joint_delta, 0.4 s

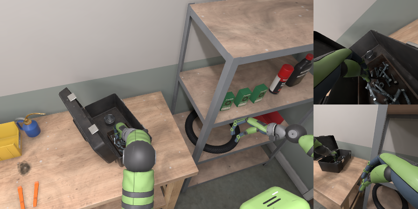R joints 126 48 116 131 -31 30 -6, 432 -383 1161, 17 49 -86, 97 9 25, 21, tips 15 23 147, 23 59 143, 6 59 143. L joints -36 56 -27 99 76 -29 -52, 743 101 944, 20 16 -97, -94 -25 -24, 0, tips 15 -36 146, 22 -49 143, 5 -47 143. Torso joints 540. Camera 21 234 2094, 58 -28 -76, -36 -93 6

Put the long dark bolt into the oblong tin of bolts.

R500500500500500500500501t500500500i500500500m500500500 L506513503498478497526500t501487499i498510495m501503498
